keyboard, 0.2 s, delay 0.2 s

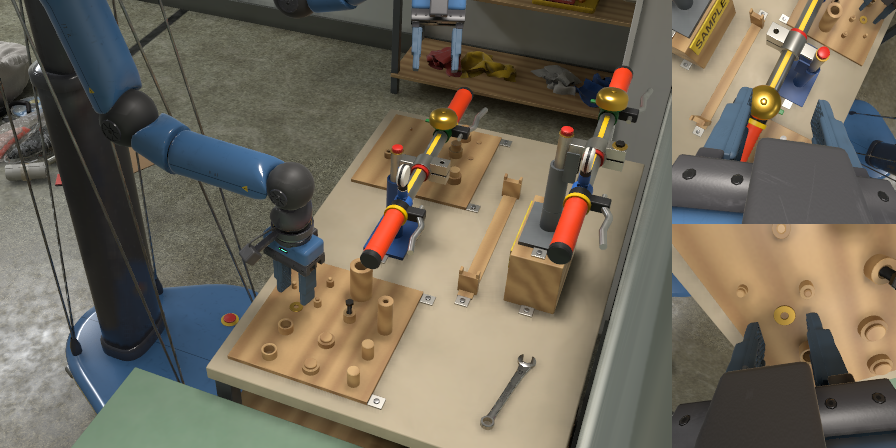R -81 1045 1085, -1 100 0, 78 0 -62, 42. L 170 781 1388, -6 78 -62, -100 0 9, 58. Base. Camera 1088, -1 64 77, 100 1 0

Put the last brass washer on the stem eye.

R> f10
